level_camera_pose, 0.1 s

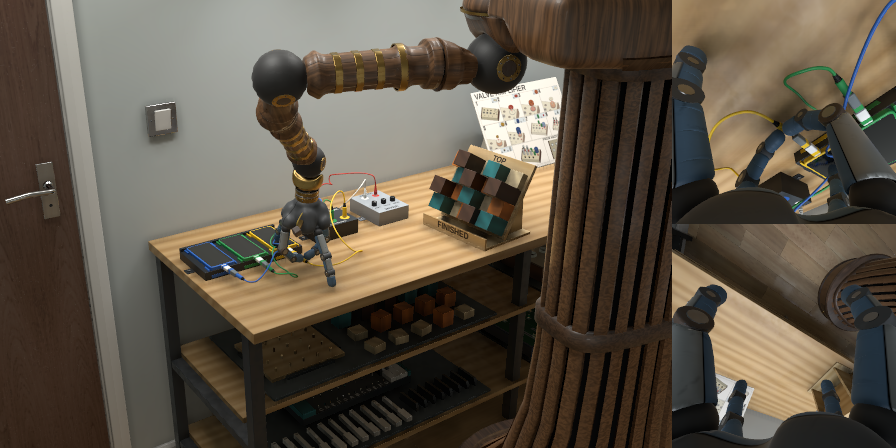R 884 654 2239, 0 100 0, -93 0 -38, 195, tips 0 -110 179, 109 0 179, 0 109 179, -109 0 179. L -92 909 1891, -7 99 10, -82 0 -57, 3, tips 0 11 163, 129 0 170, 0 -12 163, -128 0 170. Base. Camera 938, 0 39 92, 100 1 0
R721664810500600500407500462195t500500500i500500500m500500500r500500500 L477727723493599510418500443003t500500500i500500500m500500500r500500500 B500500500

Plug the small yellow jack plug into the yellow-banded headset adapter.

L477728723492599510418500443000t500497498i499500501m500504497r500501500
